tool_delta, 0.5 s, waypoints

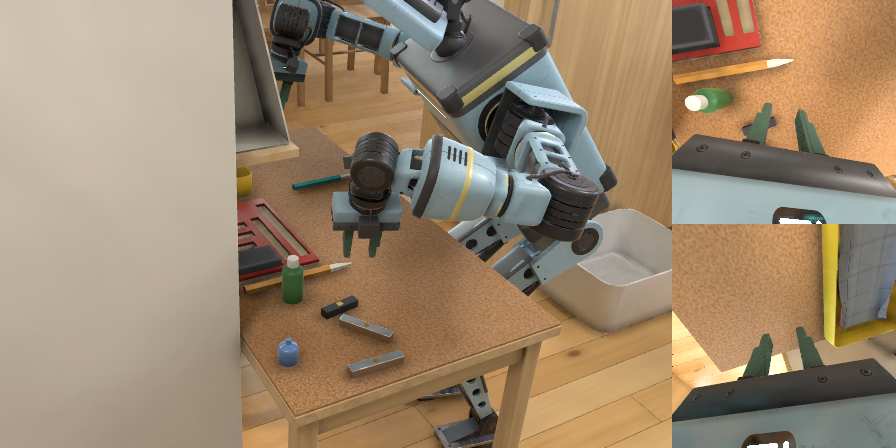R -122 667 1711, -21 98 -3, -85 -20 -48, 35. L 72 700 1133, -5 95 30, 99 2 11, 34. Base. Camera 796, 2 50 87, 100 -4 0

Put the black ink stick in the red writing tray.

R500500500 L449501499488519563500 B500500500
